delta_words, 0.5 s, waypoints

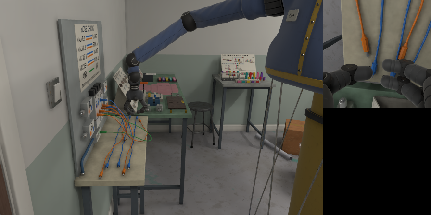R -166 561 1541, -1 99 17, -99 1 -10, 14, tips 0 -19 159, 15 17 160, -15 17 160. Base. Camera 606, 0 32 95, 100 -1 0

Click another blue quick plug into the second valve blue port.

R right 5 down 18 away 12 cw 5 open 1t500500500i500500500m500500500
